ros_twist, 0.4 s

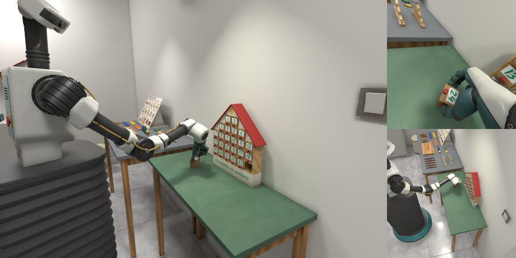R 660 -106 52, -11 26 -96, 92 39 0, 51, tips 15 13 125, 23 80 126, 6 79 125, -10 41 65, -22 39 60. Base. Camera -150 -897 506, 69 68 -24, 70 -71 -2

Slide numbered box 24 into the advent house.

twist: {linear: {x: 0.001, y: 0.000, z: -0.017}, angular: {x: 0.00, y: 0.00, z: 0.00}}
gripper: {position: 0.042}
thumb: {thumb_x: 0.000, thumb_y: -0.003, thumb_z: 0.000}
index: {index_x: 0.000, index_y: -0.009, index_z: 0.000}
middle: {middle_x: 0.000, middle_y: -0.002, middle_z: 0.000}
ring: {ring_x: 0.000, ring_y: 0.000, ring_z: 0.000}
little: {little_x: 0.000, little_y: 0.000, little_z: 0.000}
cmd_vel: {linear: {x: 0.000, y: 0.000}, angular: {z: 0.000}}
